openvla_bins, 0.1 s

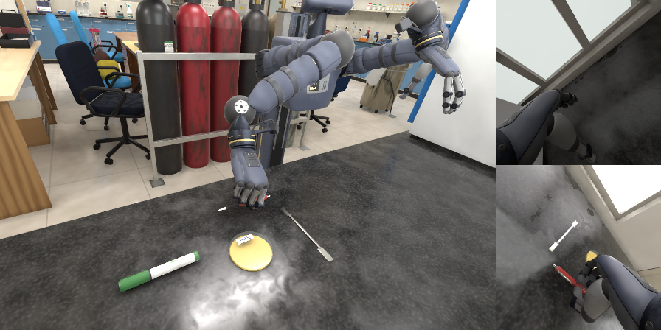R -6 97 589, -27 87 41, 51 49 -71, 0, tips 18 35 106, 19 55 108, 6 44 66, -10 42 59, -21 40 53. L 476 -170 667, -9 85 53, -52 -49 70, 96, tips 15 12 123, 21 -106 124, 4 -106 125, -13 -107 122, -28 -104 102. Camera 409, 9 -85 -53

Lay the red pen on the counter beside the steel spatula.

128 124 125 128 128 128 0 128 128 128 128 128 128 128 128 128 128 128 128 128 128 128 128 128 128 128 128 128 255 128 128 128 128 128 128 128 128 128 128 128 128 128 128 128
